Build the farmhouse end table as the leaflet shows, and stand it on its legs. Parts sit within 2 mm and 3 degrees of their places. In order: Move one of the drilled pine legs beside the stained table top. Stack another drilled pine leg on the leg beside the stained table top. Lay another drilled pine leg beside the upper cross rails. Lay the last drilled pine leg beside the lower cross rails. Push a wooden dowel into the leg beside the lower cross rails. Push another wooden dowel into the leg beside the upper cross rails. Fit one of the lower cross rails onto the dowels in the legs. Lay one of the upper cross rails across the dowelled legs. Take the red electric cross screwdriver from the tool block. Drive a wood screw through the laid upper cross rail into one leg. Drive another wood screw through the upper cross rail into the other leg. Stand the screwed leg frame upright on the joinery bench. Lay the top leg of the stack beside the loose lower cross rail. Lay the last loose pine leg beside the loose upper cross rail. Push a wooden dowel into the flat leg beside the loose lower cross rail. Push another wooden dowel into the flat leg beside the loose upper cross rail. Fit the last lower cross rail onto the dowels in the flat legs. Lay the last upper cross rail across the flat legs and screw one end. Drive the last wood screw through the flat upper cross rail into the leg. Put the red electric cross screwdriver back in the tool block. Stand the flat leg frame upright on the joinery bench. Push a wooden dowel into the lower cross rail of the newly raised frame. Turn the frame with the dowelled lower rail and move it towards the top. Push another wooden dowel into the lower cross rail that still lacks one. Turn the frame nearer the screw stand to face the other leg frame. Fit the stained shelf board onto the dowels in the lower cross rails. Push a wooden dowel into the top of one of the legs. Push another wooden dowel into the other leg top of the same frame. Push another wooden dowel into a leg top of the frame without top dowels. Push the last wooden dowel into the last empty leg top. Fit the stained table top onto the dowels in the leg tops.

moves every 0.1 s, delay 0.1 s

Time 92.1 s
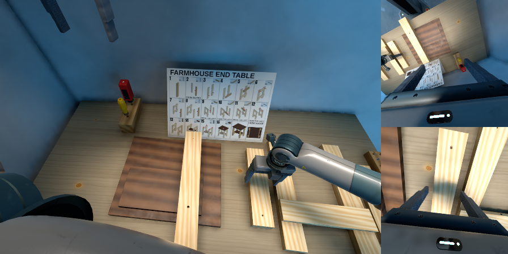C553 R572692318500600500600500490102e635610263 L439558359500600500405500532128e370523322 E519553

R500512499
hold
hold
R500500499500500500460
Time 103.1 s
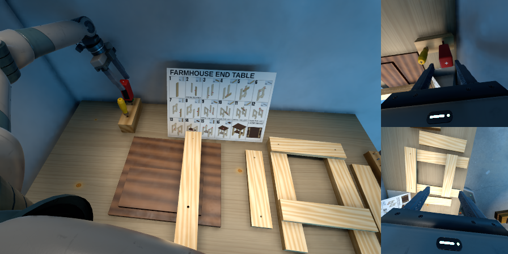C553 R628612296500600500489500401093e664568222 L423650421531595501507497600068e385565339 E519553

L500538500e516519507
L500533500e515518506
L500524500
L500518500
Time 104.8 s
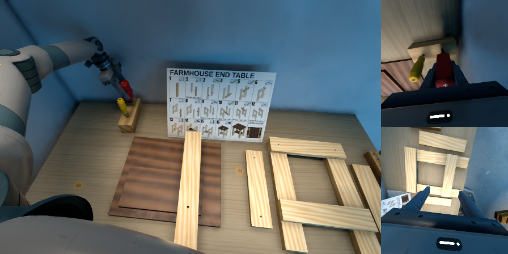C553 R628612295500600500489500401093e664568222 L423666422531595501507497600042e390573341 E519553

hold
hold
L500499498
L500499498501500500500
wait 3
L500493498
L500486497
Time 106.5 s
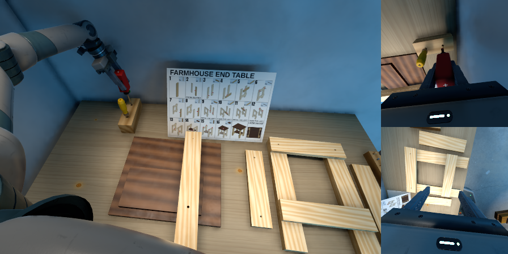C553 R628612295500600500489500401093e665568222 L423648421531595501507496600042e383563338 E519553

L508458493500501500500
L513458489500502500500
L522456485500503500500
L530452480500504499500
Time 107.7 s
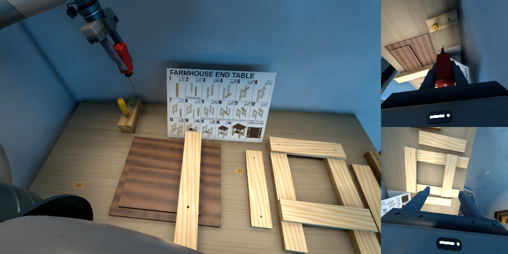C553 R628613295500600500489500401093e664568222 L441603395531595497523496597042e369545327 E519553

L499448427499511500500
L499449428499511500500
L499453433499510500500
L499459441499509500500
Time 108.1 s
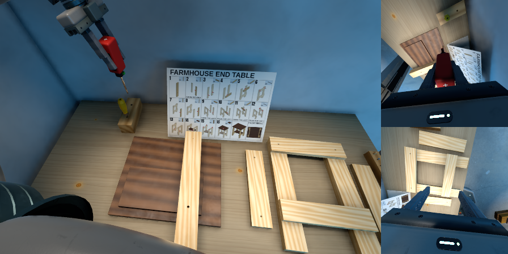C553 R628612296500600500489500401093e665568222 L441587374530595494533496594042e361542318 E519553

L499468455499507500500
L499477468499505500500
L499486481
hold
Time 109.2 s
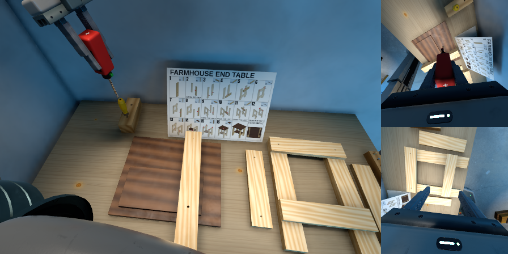C553 R628612296500600500489500401093e665568222 L441577359530595491541496591042e359541314 E519553

hold
B501498499
B504493497
B509485494
B515476490
L506498499 B520467487
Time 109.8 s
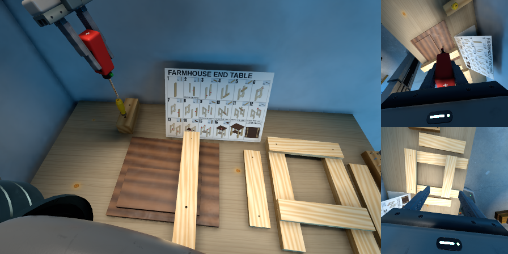C553 R629611296501600500489500401093e668568222 L442577359530595491540496591042e363541316 E519553

B524460484
B527454482
B530449480
B533445478
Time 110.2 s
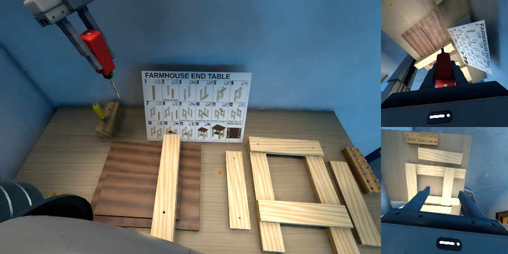C553 R629612296500600500489500401093e668568221 L442578359530595491541497591042e363541316 E519553

B535441476
L501498499 B536439475
B536438475
B536438475
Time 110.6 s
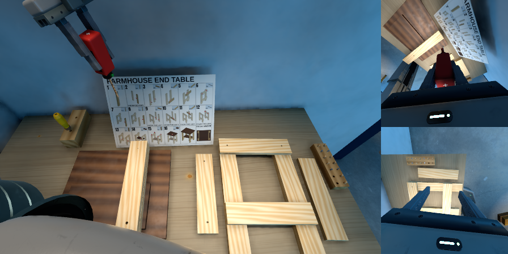C553 R628612296500600500489500401093e668568221 L442578359530595491541496591042e364541316 E519553

B536439476
B534442477
B532447478
B529452480
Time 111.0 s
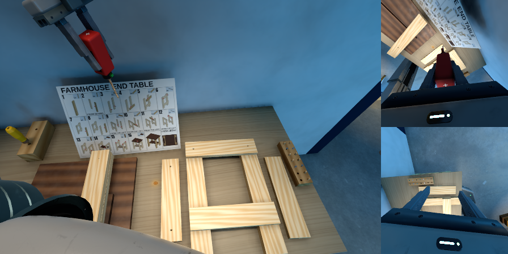C553 R628612295500600500489500401093e667568221 L441577359529595491541497591042e362541316 E519553

B526457483
B521463485
B517471488
B513480491
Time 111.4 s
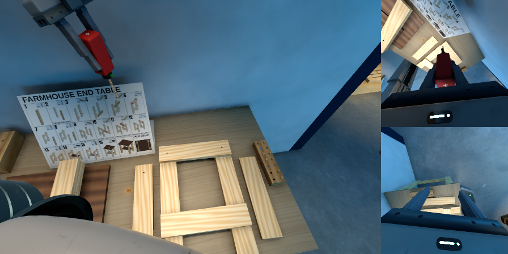C553 R628612295500600500489500401093e665568221 L441577359529595491541497591042e359541315 E519553

L496499499500500499500 B508488495
hold
L496499499
hold
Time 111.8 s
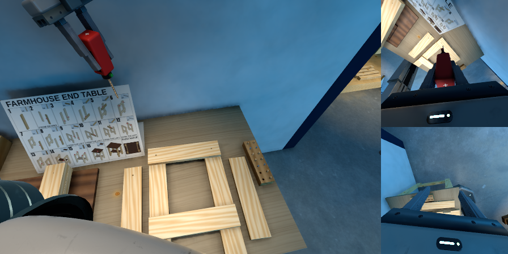C553 R628612295500600500489500401093e664568222 L441577359530595490541497591042e357541314 E519553

hold
hold
hold
hold
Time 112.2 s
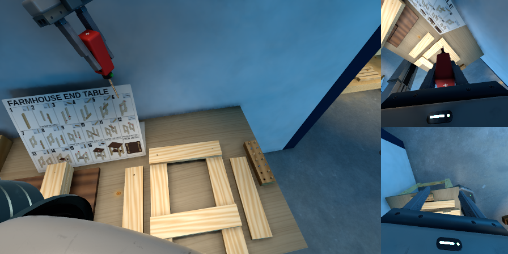C553 R628612296500600500489500401093e665568222 L441577359530595490541496591042e359541314 E519553

hold
hold
L504501497
L512504497
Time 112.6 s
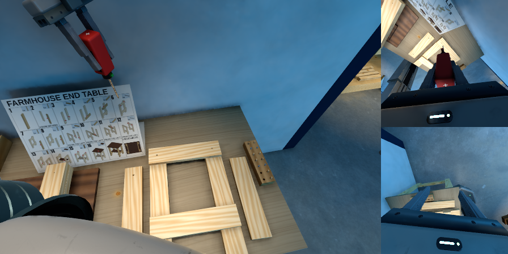C553 R628612296500600500489500401093e665568222 L441577359530595490541496591042e359541314 E519553

L525511495
L538517493500499500500
L551525490
L562531488500499500500
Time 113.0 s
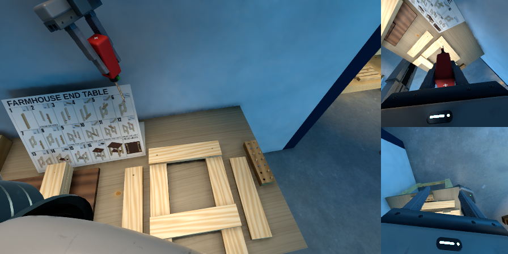C553 R628612296500600500489500401093e665568222 L449581358530595491540496592042e362541319 E519553

L569535486499499500500e536500539
L573537486e542498542
L575537486499498500500
L575538485
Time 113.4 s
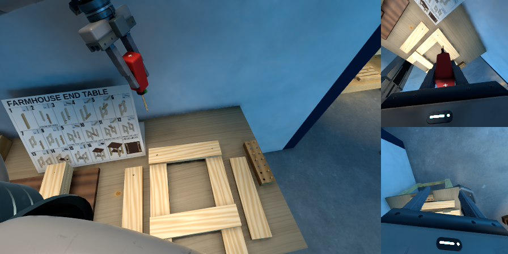C553 R628612296500600500489500401093e664568222 L470593354529595490539498592042e374541331 E519553

L575537485
L575538485500498499500
L576537485e565511540
L575538485500498499500e570512537
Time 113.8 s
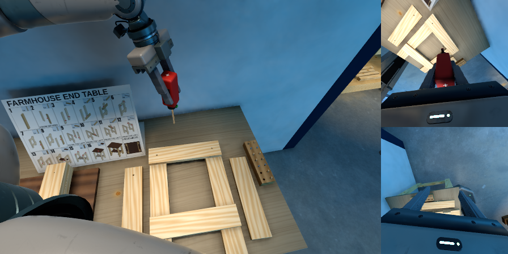C553 R628612296500600500489500401093e664568222 L493605350529595490537498593042e392543345 E519553

L575537485e575514534
L575537486500498500500e576516530
L575538486e579521526
Re500501502 L575538486e580522522
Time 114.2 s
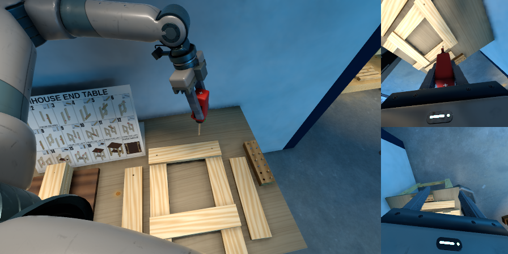C553 R628612295500600500489500401093e664568222 L516617346529595490536499593042e415548355 E519553

L575538486500498499500e580523515
L574538486e579524510
L575537487500498499500e579526505
L574537487e579528500
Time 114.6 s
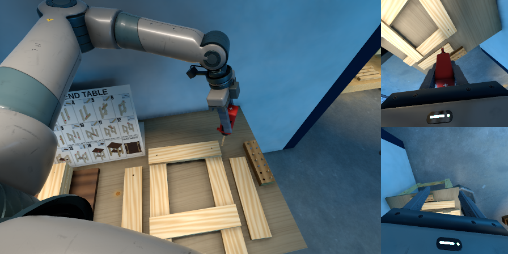C553 R628612295500600500489500401093e664567222 L539629342529595490535499594042e439555359 E519553

L574537487500498500500e579529495
L572537487e578529490
L566533488e571526487
L557528490500498499500e560523486
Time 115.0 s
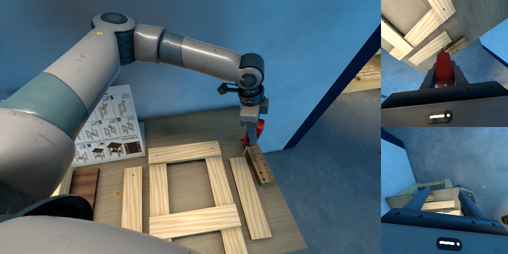C553 R628612295500600500489500401093e664567222 L562642338528595490533500594042e462563357 E519553

L543521492e546519487
L529514495e532514490
L516507497e518506494
Le509503497
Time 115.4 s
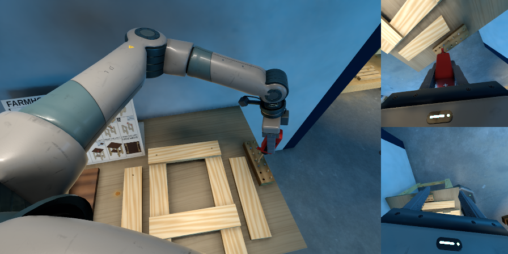C553 R628612295500600500489500401093e663567222 L576649336529595490532501595042e473568354 E519553

hold
hold
hold
L499498500
L499499500
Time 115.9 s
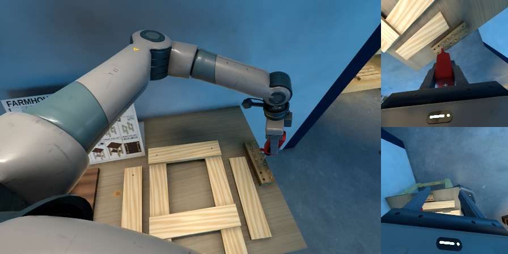C553 R628612295500600500489500401093e664567222 L577649336529595490532500595042e474568354 E519553

L499503500
L499508500
L498513500501500501500
L498515499
L498514499
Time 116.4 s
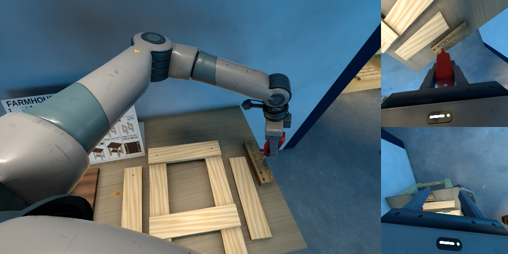C553 R628612295500600500489500401093e664567222 L577652336529595490532500595042e475570353 E519553

L499512499
L499508499
L498506499
hold
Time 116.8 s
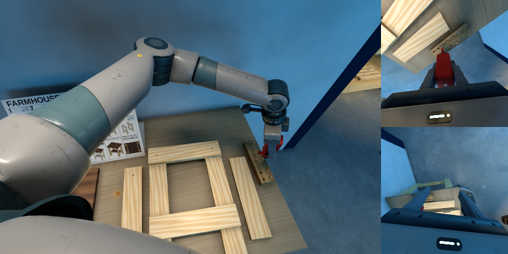C553 R628612295500600500489500401093e664567222 L577656336528595490532500595042e476572352 E519553

hold
hold
hold
hold
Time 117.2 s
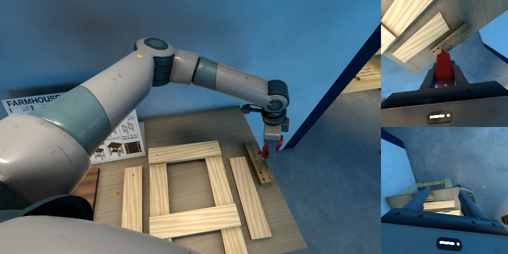C553 R628612296500600500489500401093e664568223 L577657336529595491532500595042e476572353 E519553

L498500499
L498497499
L498494499
L498490499
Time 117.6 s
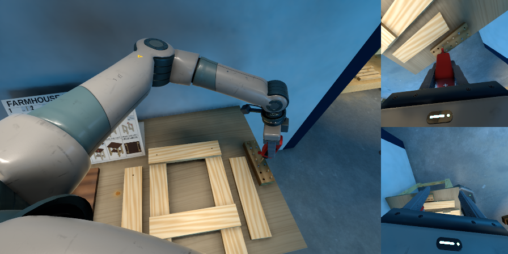C553 R628612296500600500489500401093e664567222 L577656336528595491532500595042e475572353 E519553

L499484499
L498480499
L499480499
L499482500
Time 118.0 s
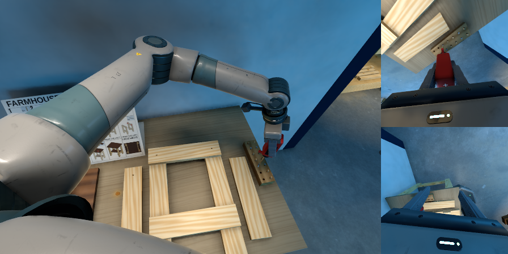C553 R628612295500600500489500401093e664567222 L577653336528595491532500595042e475570353 E519553

L499487500
hold
hold
hold
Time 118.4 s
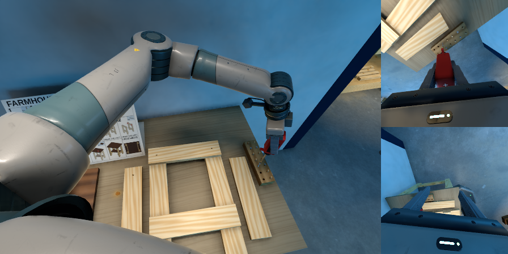C553 R628612295500600500489500401093e664567222 L577649336528595491532500595042e475568353 E519553

hold
hold
hold
L497498500
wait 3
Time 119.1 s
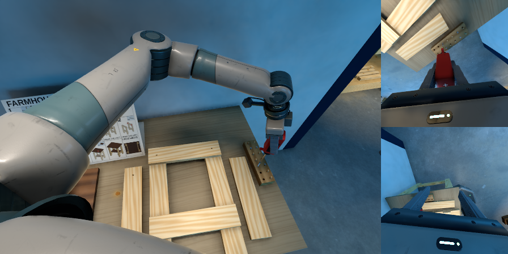C553 R628612295500600500489500401093e664567222 L577649336528595491532500595042e474568353 E519553

L498498499
hold
hold
L498493499
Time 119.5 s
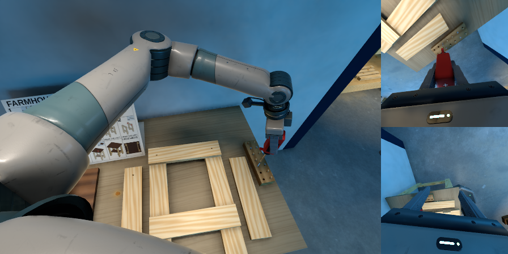C553 R628612295500600500489500401093e664567222 L577649336528595491532500595042e474568354 E519553

L497487499e501492501
L493480500e496487503
L486477501e489486505
L474479502e475486508
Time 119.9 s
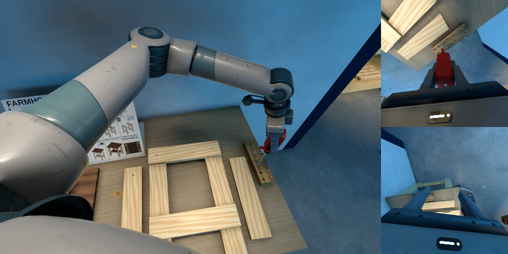C553 R628612295500600500489500401093e664567222 L575645336528595491532500595042e473565354 E519553

L461483503e463488510
L445485505e450489511
L432485506e436488511
L423484507e428490508
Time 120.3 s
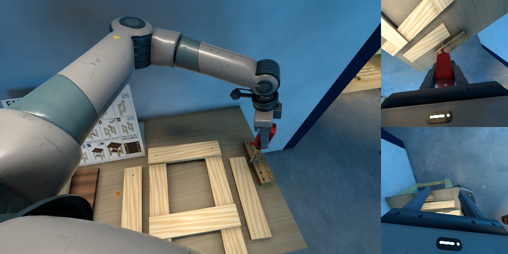C553 R628612295500600500489500401093e664567222 L561640338529595491532499595042e458561358 E519553

L418483508e422489504
L416484508e419490499
Re499502503 L415487507e417489495
L414491507e416491489
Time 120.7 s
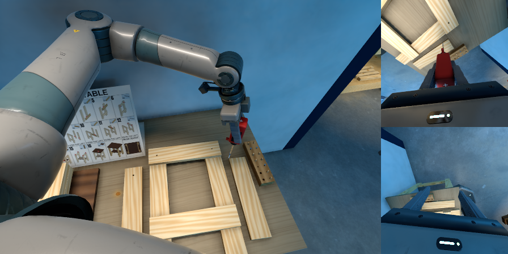C553 R628613295500600500489500401093e664568222 L536637340529595491532499595042e434558358 E519553

L414495507e415495483
Re500504502 L414499508e416497477
L414502508e418498472
L414507508e420500467
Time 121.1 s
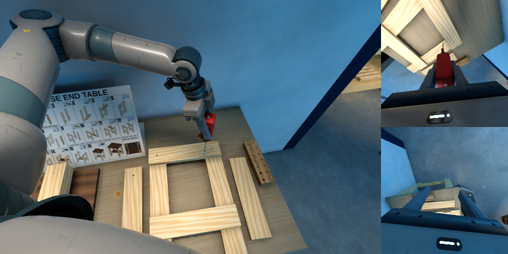C553 R628613295500600500489500401093e664568222 L510636343529595491532499595042e407557352 E519553

Re500503503 L415509508e423501461
L416511507e425502457
L418512507e430501454
L426511506
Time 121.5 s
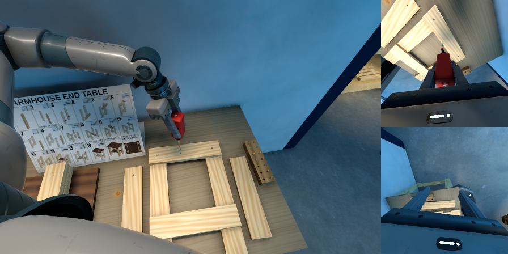C553 R628612295500600500489500401093e664568222 L485639346529595491532500595042e383556339 E519553

L436510505
L451507504
L466505502
L481502501
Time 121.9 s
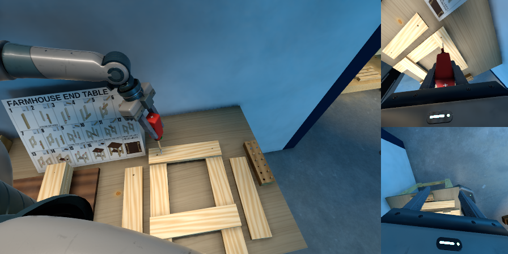C553 R628612296500600500489500401093e665568222 L468642347529595491532500595042e370557328 E519553

L491500500
hold
hold
hold
hold
